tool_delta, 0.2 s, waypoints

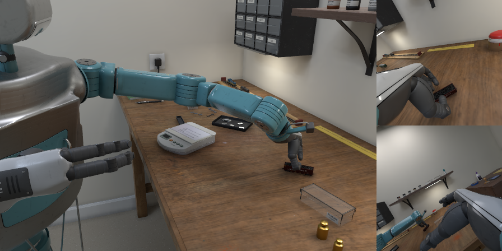R -143 210 410, 41 20 89, 90 -23 -37, 96, tips 15 -12 123, 21 106 124, 4 106 125. L 310 448 778, 32 94 -14, -41 1 -91, 19, tips 17 -23 106, 17 -71 108, 6 -43 74. Camera 1255, 0 38 92, 100 1 0

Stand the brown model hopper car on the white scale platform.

R500500500 L499500503500500499500t500500500i500500500m500500499
